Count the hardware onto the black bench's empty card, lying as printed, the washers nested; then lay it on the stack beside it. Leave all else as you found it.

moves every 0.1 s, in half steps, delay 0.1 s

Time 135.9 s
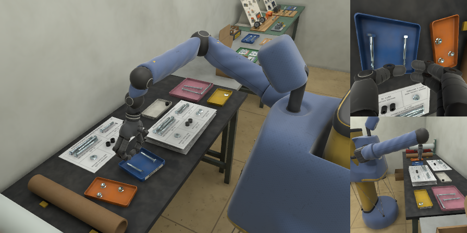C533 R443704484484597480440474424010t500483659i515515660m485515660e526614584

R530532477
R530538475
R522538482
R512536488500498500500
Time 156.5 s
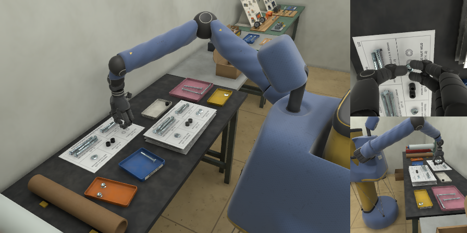C533 R425708550500600500579500439002t500486658i515511660m485511660e529589573

hold
R500498498
hold
R500506496
R500518496
R502530496
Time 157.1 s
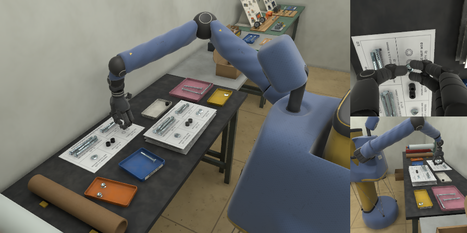C533 R425710549500600500579500439002t500486658i515511660m485511660e529590573

R502532496
R502526496
R500516496
R500510498
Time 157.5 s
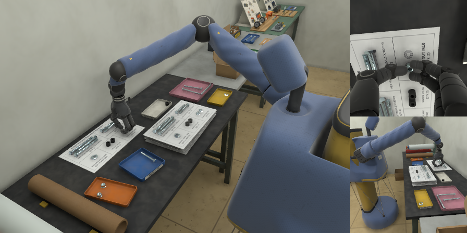C533 R425716549500600500579500439002t500486658i515511660m485511660e528593574

hold
hold
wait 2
Rt500503499i500496497m500497499
Rt500501500i500498499m500499500
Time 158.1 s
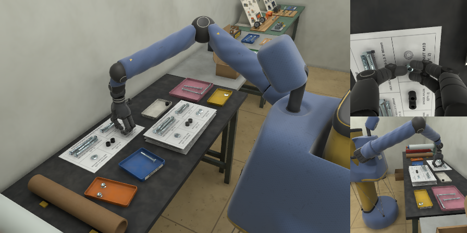C533 R425717549500600500579500439002t500486658i515511660m485511660e527594574

Rt500499500i500501500m500501500
Rt500498500i500503500m500503500
Rt500496500i500504500m500504500
Rt500494500i500507500m500507500
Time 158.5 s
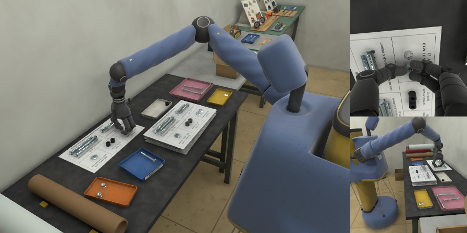C533 R425717549500600500579500439004t500486658i515512660m485512660e527594574

hold
hold
hold
hold
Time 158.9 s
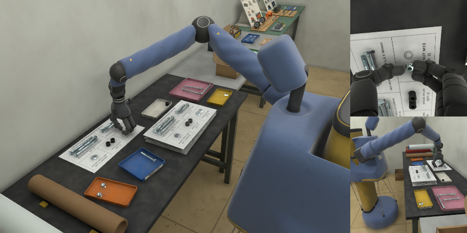C533 R425717549500600500579500439016t500480658i515518660m485518660e527594574

R500494496
R500476496
R500454490e502476486
R499442466502498502500e500468476
R495444438502494502500e493470468
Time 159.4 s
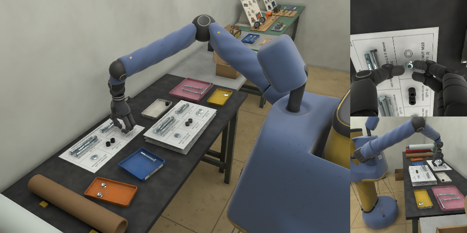C533 R425711548499600500579501439016t500480658i515519660m485519660e529589572

R492462412502494502500e483480464
R490478400502494502500e475488460
R490492390502494504500
R492496390502494504500
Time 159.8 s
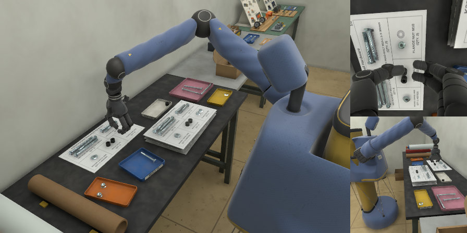C533 R423704530497600502582503442016t500480658i515519660m485519660e524585564

R492496390502494504500
R492496392502494502500
R490496390502492502500e465498443
R490498390502492504500e465498441
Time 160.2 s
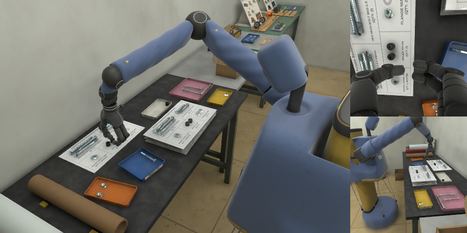C533 R422704510495600503584506445016t500480658i515519660m485519660e519585556

R490496390502494504500e467500441
R492496390502494504500e467504439
R492496392502494504500e469504437
R492496392502494504500e469504433
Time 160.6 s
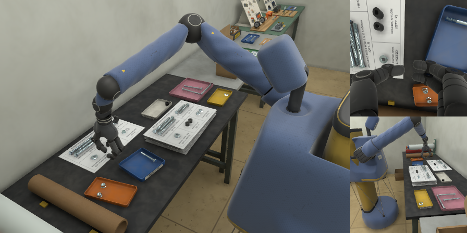C533 R419704487492600505586509450016t500480658i515519660m485519660e512584542

R490496396500494504500e471504433
R492496402500494504500e473506435
R494498414502494504500
R495498428
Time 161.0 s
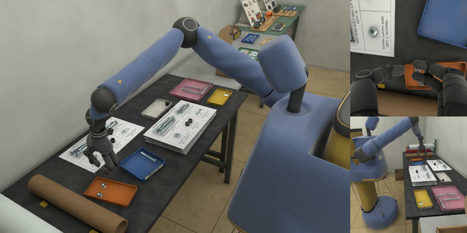C533 R417703463489599506588512454016t500480658i515519660m485519660e505584524

R497498442500496502500
R499496458
R500496476500498502500
hold
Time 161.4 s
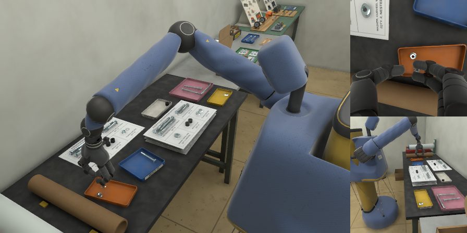C533 R416703451488599506589514456016t500480658i515519660m485519660e503585517

hold
hold
hold
hold
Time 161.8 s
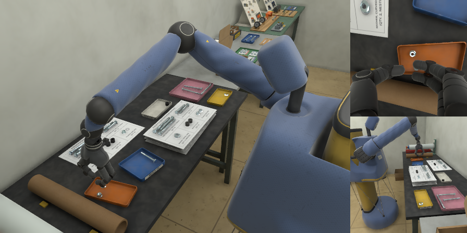C533 R416703451487599506589514457016t500480658i515519660m485519660e503585517

R504496502
hold
hold
hold
R508516510
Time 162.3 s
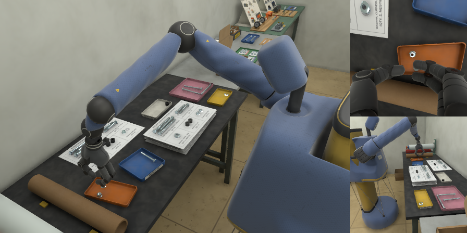C533 R416703451487599506589514457016t500480658i515519660m485519660e503584518

R514536522
R514548526
R512550518
R508542508
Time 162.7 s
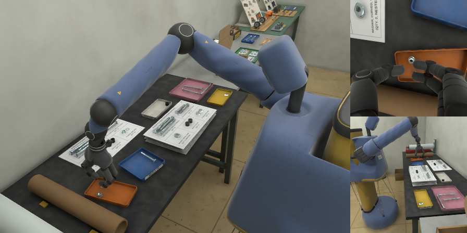C533 R418711456487599506589514457016t500480658i515519660m485519660e502589523

R504530502
R502512498
R502502498
hold
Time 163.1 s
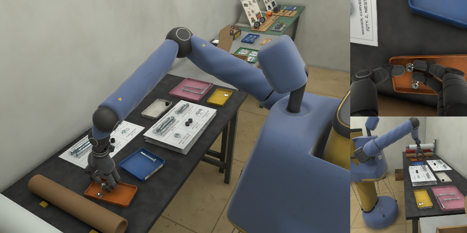C533 R418717456487599506589514457016t500480658i515519660m485519660e501592524

hold
R500498500t500506501i500495500m500495500
R500500500
R502500500t500506500i500495500m500495500
Rt500504500i500495500m500495500
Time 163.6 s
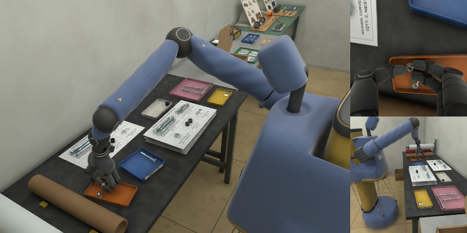C533 R418717456487599506589514457008t500485659i515515660m485515660e501592524

Rt500503500i500495500m500495500
Rt500498500i500495500m500498500
Rt500500499i500499499
Rt500502498i500498498m500498498
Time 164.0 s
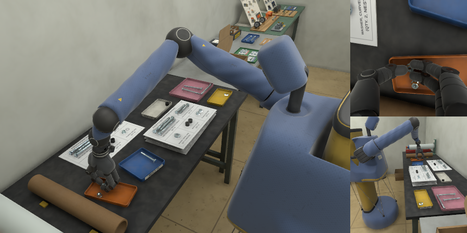C533 R418717456487599506589514457004t500485659i515511661m485512661e501592524

Rt500504498i500498498m500497498
hold
hold
R502476500e506484496
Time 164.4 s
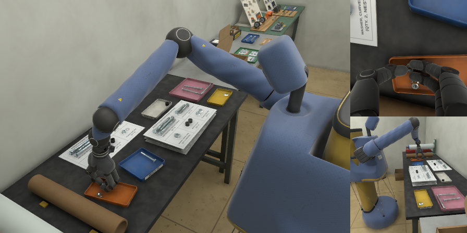C533 R418717456487599506589514457003t500486658i515511660m485512660e501592524

R502454506
R505442532i500497498m500496498
R509450562
R510466590t500503498
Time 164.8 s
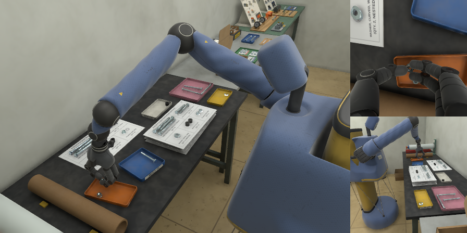C533 R419710459487599506589514457002t500486658i515511660m485512660e504587525

R512484604
R514496608t500504498e535494573
R514500606e537494569
R514500606
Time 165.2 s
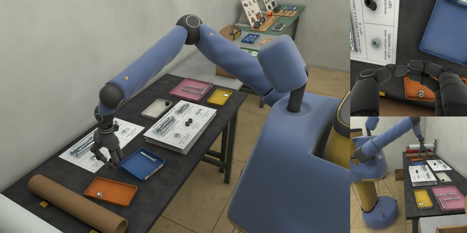C533 R421706483487599506589514457002t500486658i515511660m485511660e514583544

R512502606
R512502606i500496498
R512502606
R512500606m500496497e539502557
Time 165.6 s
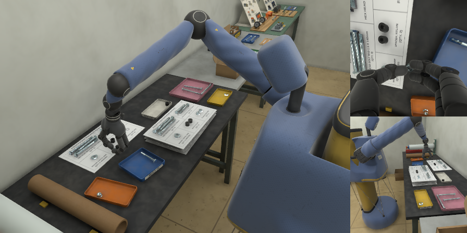C533 R424707506487599506589514457002t500486658i515511660m485511660e522583559

R512500606e537500551
R512500604
R512502604
R512502602m500495498
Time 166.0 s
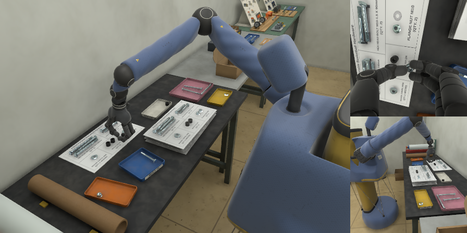C533 R427707529487599505589514457002t500486658i515511660m485511660e531584570

R510502596
R508500582502500500500e525504528
R509500568
R507498554
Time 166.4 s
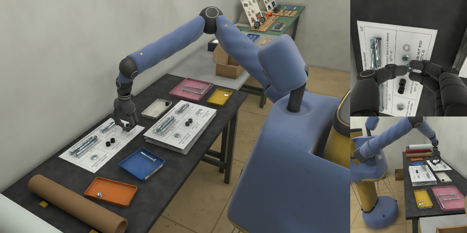C533 R429708548488599506589514457002t500486658i515511660m485511661e538584578

R505498542
R502498524
hold
hold
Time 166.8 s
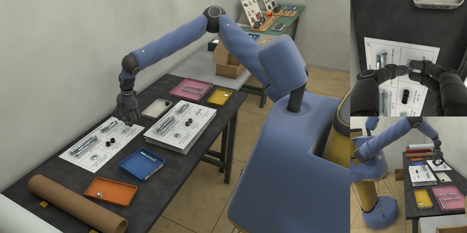C533 R430709556488599506589514457002t500486658i515511660m485511661e540585580

hold
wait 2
R500498496
hold
hold
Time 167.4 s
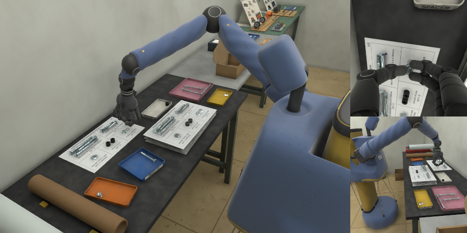C533 R430709556488599506589514457002t500486658i515511660m485511661e540585580

R500498496
hold
hold
R500512498
R500526498
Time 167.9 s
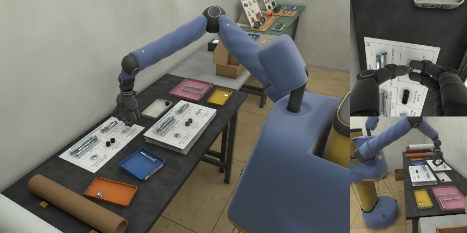C533 R430710556487599506589514457002t500486658i515511660m485511661e539585580

R500532496
R500528496
R502522496
R502514498
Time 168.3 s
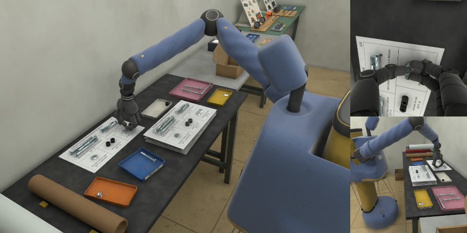C533 R430716555488599506589514457002t500486658i515511660m485511661e538589581

R500506498
R500500498
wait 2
Rt500502499i500498499m500497498
Rt500499500i500499500m500499500
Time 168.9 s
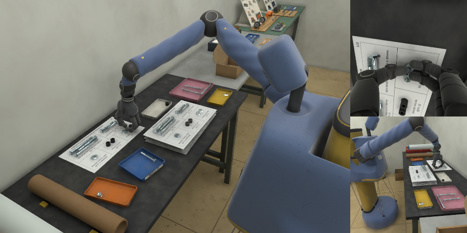C533 R430717556487599506589514457002t500486658i515511660m485511661e537590581

Rt500498500i500502500m500502500
Rt500497500i500503500m500503500
Rt500496500i500506500m500506500
Rt500495500i500507500m500507500
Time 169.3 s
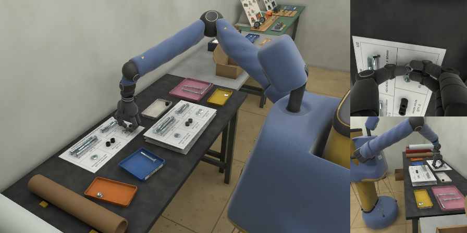C533 R430717556487599506589514457006t500484658i515512660m485513661e537590581

hold
hold
hold
hold
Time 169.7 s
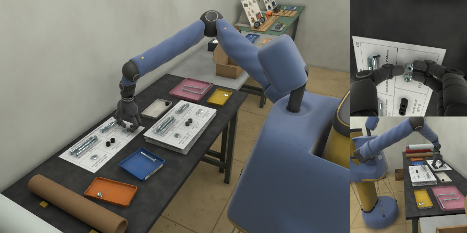C533 R430717556488599506589514457016t500480658i515519660m485519661e537590581

R500486498
R500468500500502500500e504486494
R500458506500510500500e506482492
R500464512500524500500e502492496
R498474516500534500500e496504500
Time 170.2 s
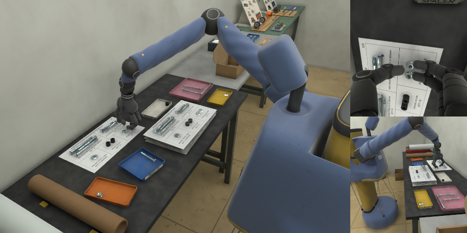C533 R430711557488599507587514452017t500480658i515519660m485519661e539586580

R498482520498536500500e492508500
R498486524498536498500
R500486526500538498500
R500488526500538500500
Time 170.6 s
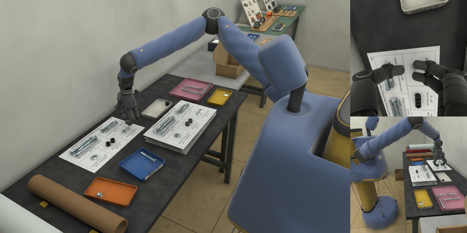C533 R429708561490599508573513433017t500480658i515519660m485519661e539587581

R500490526500536500500
R499490528500536500500
R497490528500536500500
R498494526500536498500
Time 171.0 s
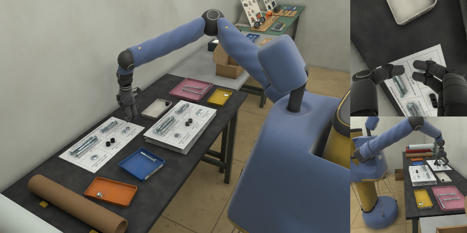C533 R429706567492599510552512416017t500480658i515519660m485519661e538589582

R498496526500538498500
R500496526500536500500
R499494528500536500500e490512498
R499494528500536500500
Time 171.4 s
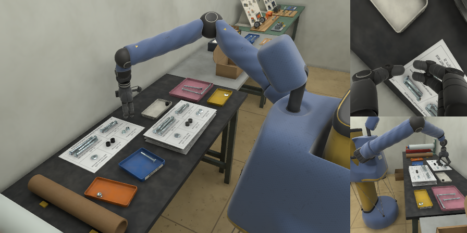C533 R429706575496599511525512404017t500480658i515519660m485519661e537592582

R498494526500536500500e484508492
R497494528500536498500e484500486
R499492528500538498500e484496484
R499494528500538500500e486504490
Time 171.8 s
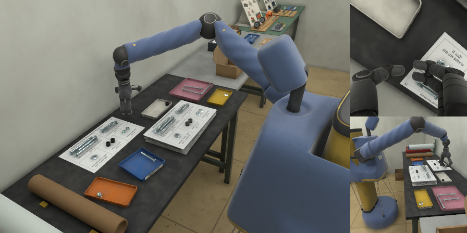C533 R428705581500599511498511401017t500480658i515519660m485519661e535592580

R499494528500536500500e486516498
R497496530500536500500e484516496
R497496528500536500500e482504486
R500494526500536500500e482502484
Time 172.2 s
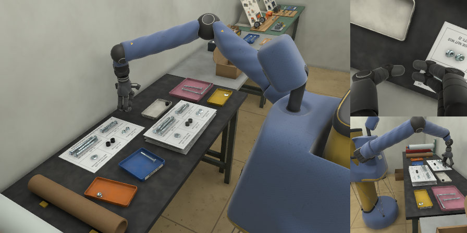C533 R428705588503599510471510405017t500480658i515519660m485519661e533592579

R500492526500536500500
R500494522500528500500
R500498510500514500500
hold
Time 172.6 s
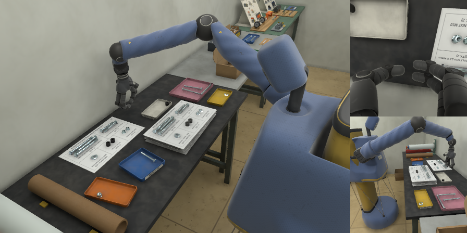C533 R428704593505600508450510414017t500480658i515519660m485519661e532594578

hold
hold
hold
Rt500502503i500497501m500497501
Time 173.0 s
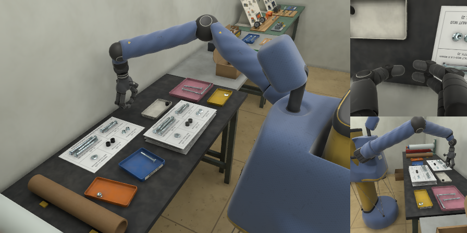C533 R428704593505599509450510414017t500480658i515519660m485519661e532594578

Ri500505502m500505502
Rt500507497
Rt500507497i500505502m500505502
Rt500507497i500505502m500506502
Rt500507497i500506502m500506502
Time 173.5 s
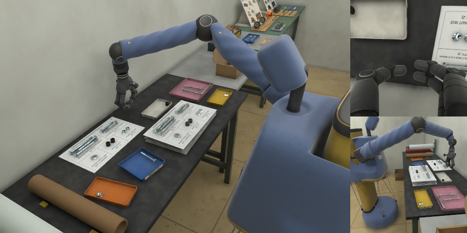C533 R428704593505599509450510414014t500486658i515523662m485523663e532594578

Rt500507497i500506502m500506502
Rt500507497i500506502m500506502
Rt500506497i500506502m500506502
Rt500506497i500506502m500506502
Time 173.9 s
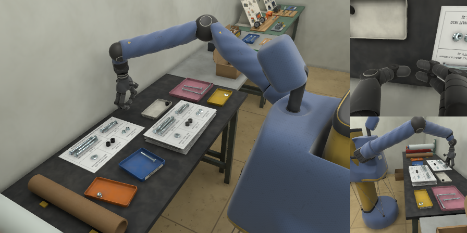C533 R428704593505599509450510414013t500494655i515529665m485530665e532594578

Rt500506497i500506502m500505502
Rt500506496m500504501
Rt500514490i500506503m500506503
R500500498t500514489i500505503
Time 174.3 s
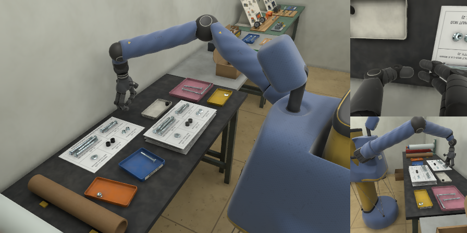C533 R428704593505599509450510414012t500501651i515536667m485536667e532594578

R500504498t500514489i500505503m500505503
R500508496t500513488i500505503m500504503
R500508496t500512488i500505503m500504503
R500508498t500511487i500505503m500505503
